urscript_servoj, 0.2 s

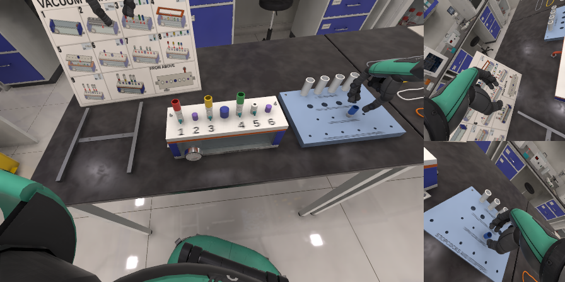R joints 105 63 -98 99 88 -49 5, 582 -230 894, -1 -1 -100, 84 53 -1, 25, tips 15 27 125, 24 66 126, 6 66 125, -10 40 66, -22 39 59. L joints 138 80 -103 104 99 -75 5, 507 351 1087, 0 0 -100, -94 34 0, 36, tips 15 -21 124, 24 -72 125, 7 -73 125, -10 -40 66, -22 -39 59. Torso joints 197. Base. Head 17 46. Camera 153 23 1232, 52 21 -83, 29 -96 -5
servoj([1.8283, 1.0924, -1.7181, 1.7311, 1.5342, -0.8530, 0.0942]) # right
rq_move(190) # right
set_thumb([0.015, 0.027, 0.125]) # right
set_index([0.024, 0.066, 0.126]) # right
set_middle([0.006, 0.066, 0.125]) # right
set_ring([-0.010, 0.040, 0.066]) # right
set_little([-0.022, 0.039, 0.059]) # right
servoj([2.4084, 1.4026, -1.7920, 1.8138, 1.7290, -1.3067, 0.0876]) # left
rq_move(159) # left
set_thumb([0.015, -0.021, 0.124]) # left
set_index([0.024, -0.072, 0.125]) # left
set_middle([0.007, -0.073, 0.125]) # left
set_ring([-0.010, -0.040, 0.066]) # left
set_little([-0.022, -0.039, 0.059]) # left
set_torso([0.197])
set_base([0.000, 0.000, 0.0000])
set_head([0.3004, 0.7999])

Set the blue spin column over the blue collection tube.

servoj([1.8359, 1.0873, -1.7749, 1.7290, 1.5210, -0.8001, 0.1025]) # right
set_middle([0.006, 0.067, 0.125]) # right
set_little([-0.021, 0.039, 0.059]) # right
servoj([2.4111, 1.4013, -1.7899, 1.8125, 1.7301, -1.3102, 0.0879]) # left
set_little([-0.021, -0.040, 0.059]) # left
set_torso([0.196])
